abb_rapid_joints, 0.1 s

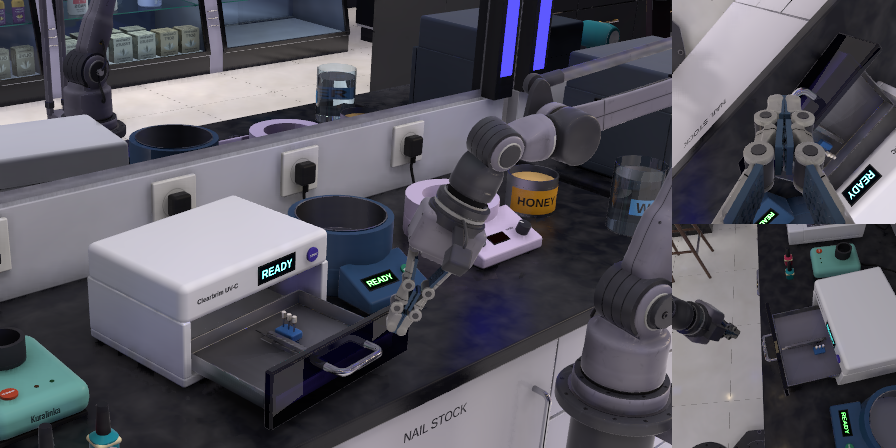R joints 10 -22 98 -13 72 125, 327 -111 159, 27 -26 -93, 68 -63 38, 0. Camera 1097 611 712, -62 -68 -38, -75 66 4
MoveAbsJ [10.5,-22.0,98.1,-12.9,71.9,124.6], vmax, fine, tool0;
g_MoveTo 0.0;

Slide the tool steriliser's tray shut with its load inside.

MoveAbsJ [8.8,-29.4,100.8,-20.4,69.1,134.6], vmax, fine, tool0;
